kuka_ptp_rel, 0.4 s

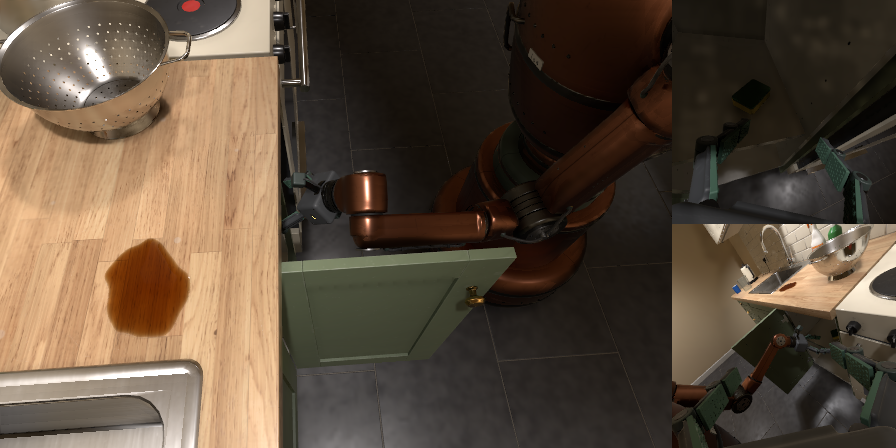R joints 37 67 0 135 -83 59 13, 460 -85 502, 38 81 -44, 83 -51 -23, 138. L joints 25 4 14 91 -150 64 -38, 733 161 102, 68 -36 -64, -46 -89 1, 111. Torso joints 237. Camera 633 678 924, -3 -49 -87, -100 7 -1

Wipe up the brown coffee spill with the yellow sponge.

L: PTP_REL {A1 11.56, A2 3.28, A3 3.71, A4 -21.93, A5 2.37, A6 -8.92, A7 -5.79}
L: GRIP(109.5)
